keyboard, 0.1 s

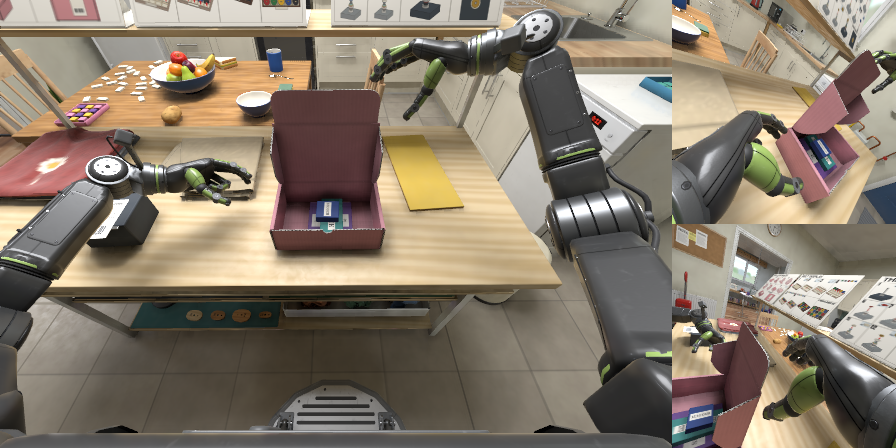R 113 220 518, -61 80 0, -66 -50 56, 83, tips 15 -2 125, 21 95 125, 4 96 126, -13 96 121, -28 97 106. L -226 389 430, 88 39 -27, -26 -8 -96, 73, tips 15 -3 124, 24 -91 125, 6 -90 125, -10 -40 66, -21 -39 60. Base. Head 0 50. Camera 1302, 0 77 64, 100 0 0

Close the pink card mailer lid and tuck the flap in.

R> a13 r14 w4 i5 q4 l2 x1 L> d11 f7 w20 k4 l1 x1
